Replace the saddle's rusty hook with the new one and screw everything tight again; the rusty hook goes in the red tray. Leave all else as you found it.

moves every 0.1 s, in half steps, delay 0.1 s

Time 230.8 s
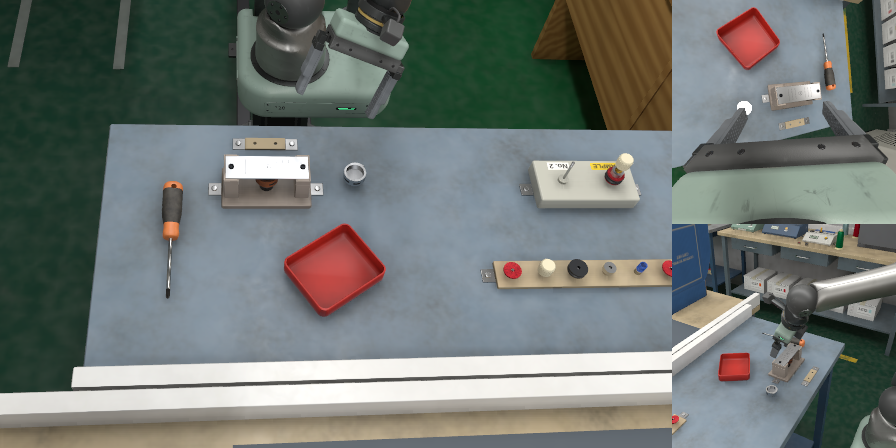C558 R520719441466584458407462499110e489657539

hold
B495500500
B482500500
B467500500
B455500500
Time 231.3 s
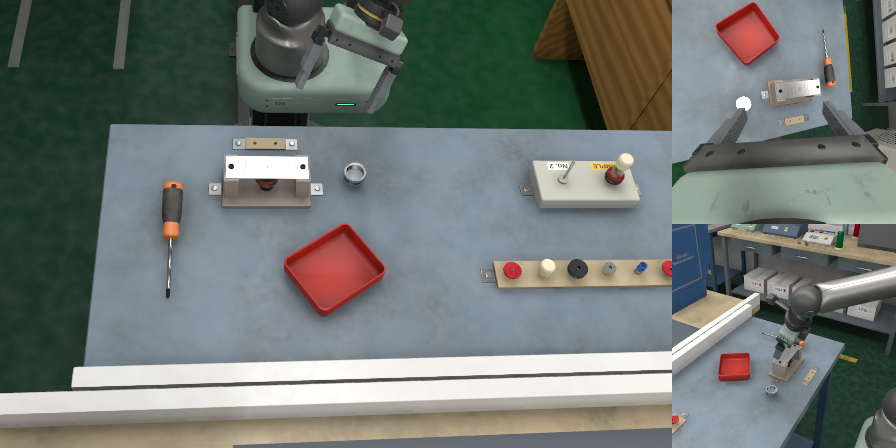C558 R520719446466584458407462499110e489657542

B451500500
B454500500
B465501500
B481501500
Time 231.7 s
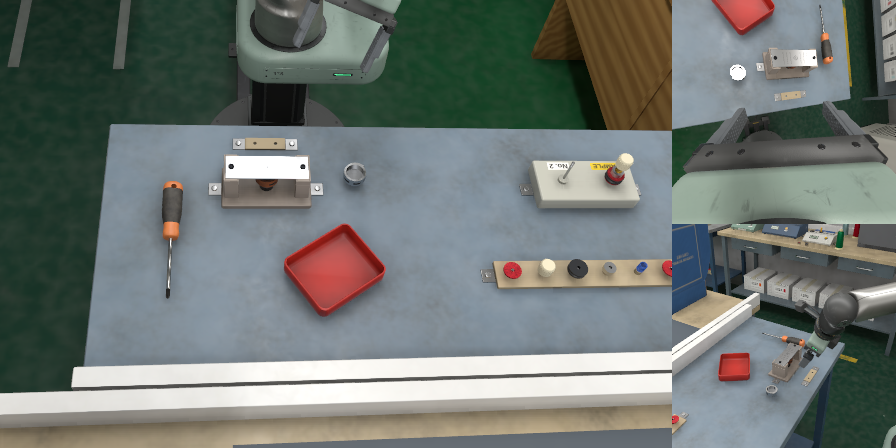C558 R519719465466584458407462499110e487657563

hold
hold
hold
hold
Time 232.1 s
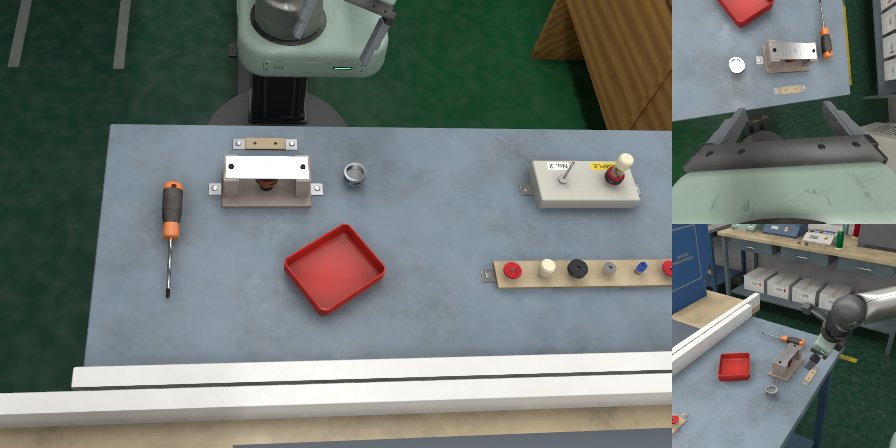C558 R518719469466584458407462499110e487657567

hold
hold
R496502499494512491500
R489504494488526479500
R480504488479546462500
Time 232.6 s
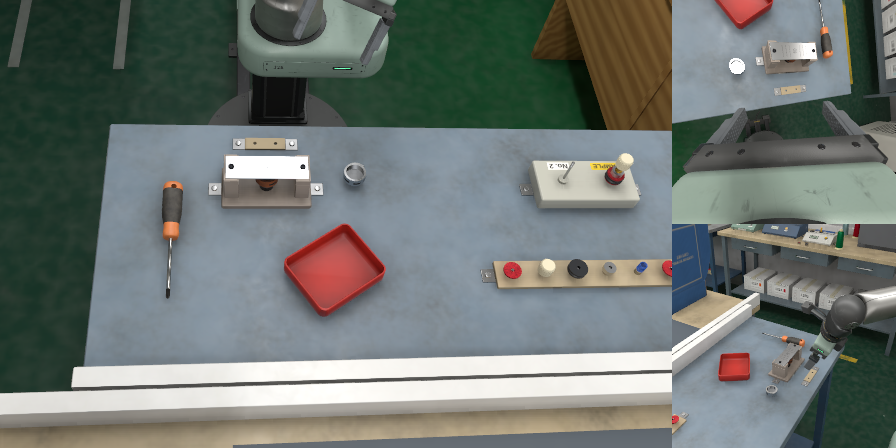C558 R518719469467584458407465503110e487657567

R475506486472566446493
R470508484470576437500
R466508483471580433494
R466508483475584432500
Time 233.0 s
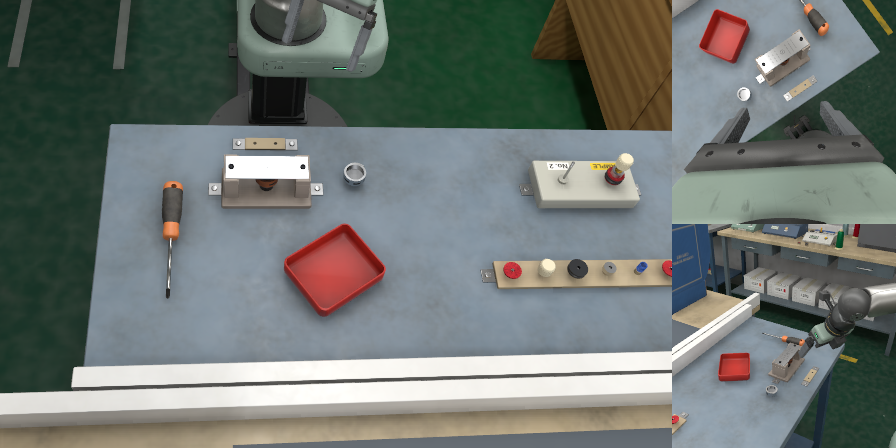C558 R513720466479586454413505549103e483658573

R466508483480584430495
R468508481482584431500
R466508483487586429494
R466510483491586431500
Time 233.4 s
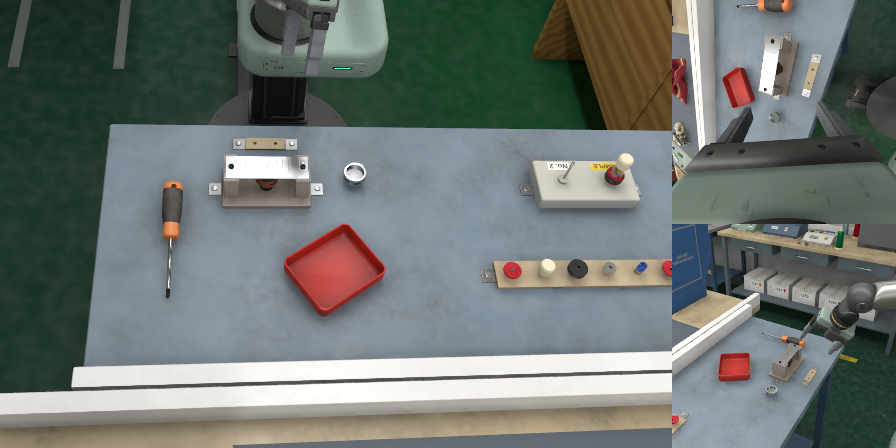C558 R506722463492585449465546582093e483659578

R465510481494584431494
R465510481495584429500
R465510481497584428495
R463510480499584428500
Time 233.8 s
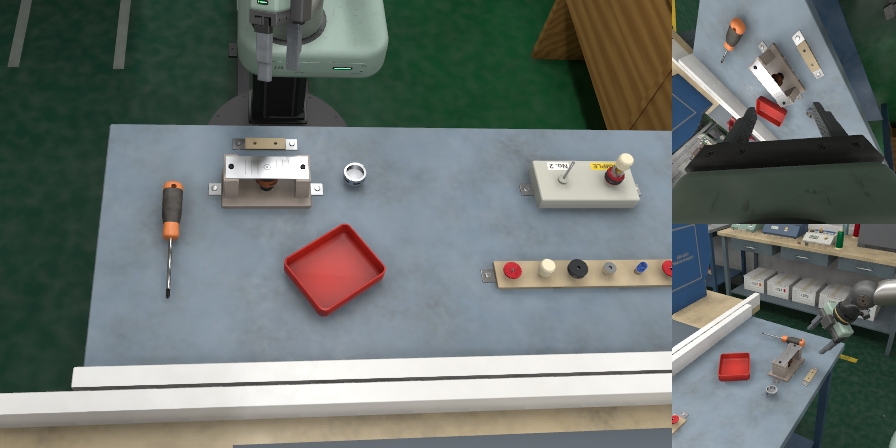C558 R498724458504583444556545570081e486659579

R463512480504584429496
R465512481505584428500
R463512480505584428496
R462512481508584428500
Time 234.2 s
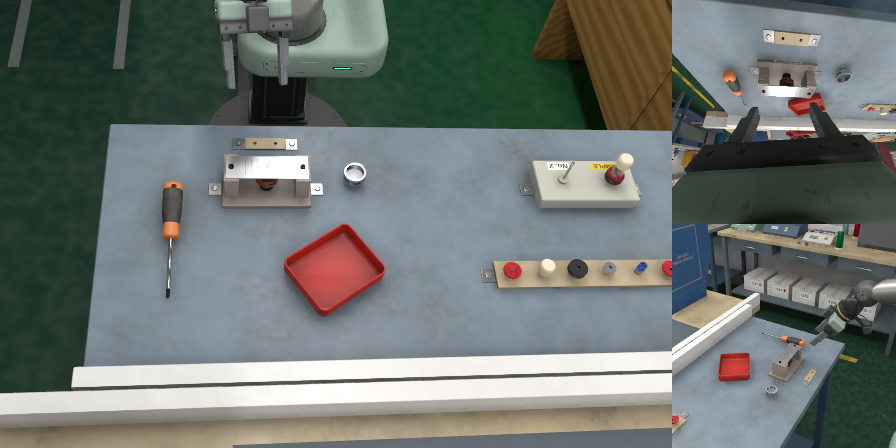C558 R491726454511580440597505524072e490657576

R462512481508582428497
R463512480508582428500
R462514478509582427500
R462516478509582427500
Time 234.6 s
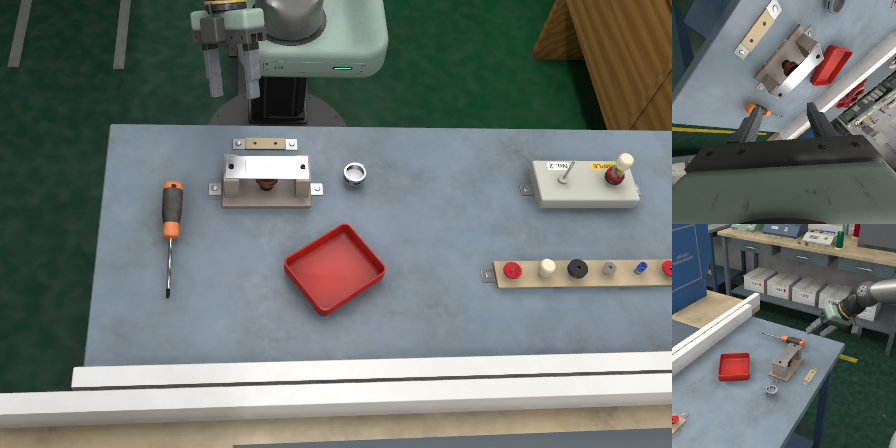C558 R482729450515576436579453462065e493656570

R461516477509582427500
R461516477509582427500
R461518477509582427497
R462520476506582427500
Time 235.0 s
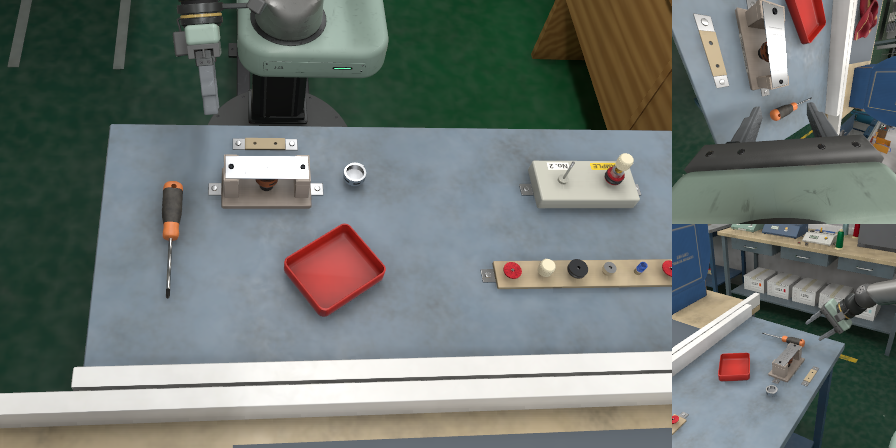C558 R472733444515572432495432427065e496656561

R462524473506582427500
R462528473505580425500
R462532470504578426500
R465538470502570436500
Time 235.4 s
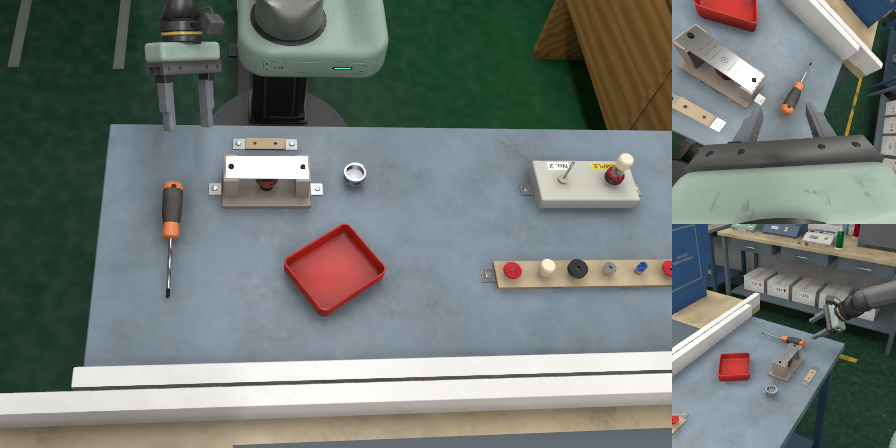C558 R465737439511568428429455446062e498656550

R473540470501556449500e512512438
R485530479499536467500e512510452
R493520487499518484500
R496508496500506494500
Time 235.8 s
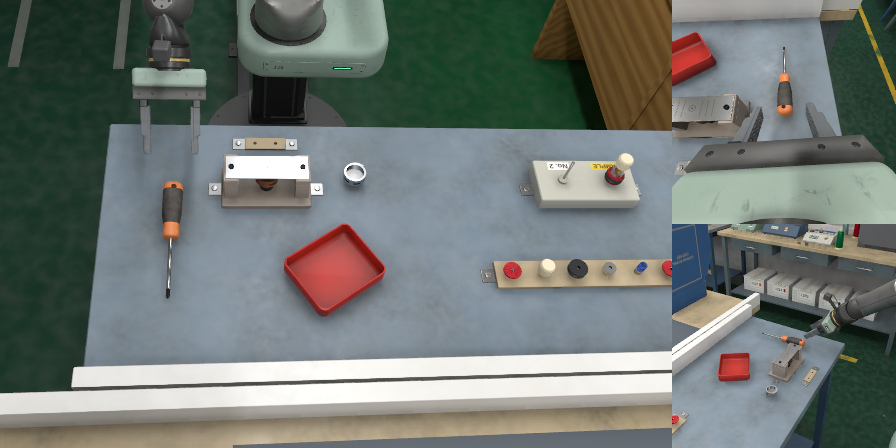C558 R458746432505565424400497491062e500658537

hold
hold
hold
R503510492
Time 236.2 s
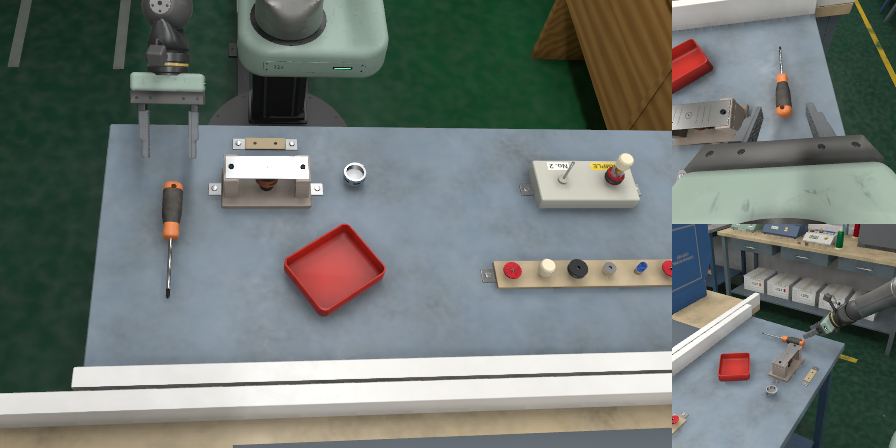C558 R457747432505565424400500494062e500659536

R504520482
R505538465
R505550453
R505554453
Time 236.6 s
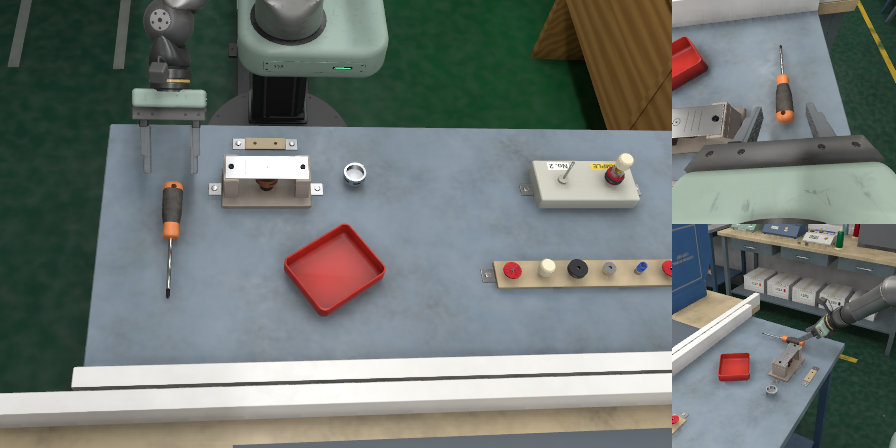C558 R458753426505565424400500493062e501661529

R503546460
R503534472
R500522483
R500510492
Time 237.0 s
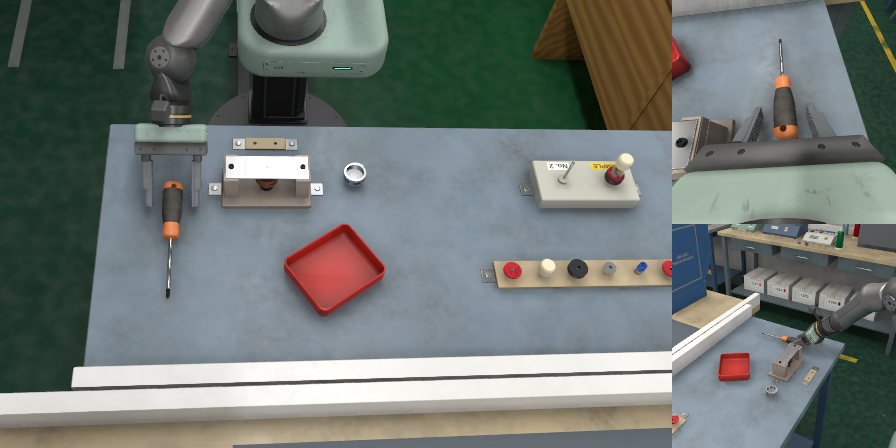C558 R459763418505565424400500493062e502667516

R500506494
hold
hold
R500500500500500500460
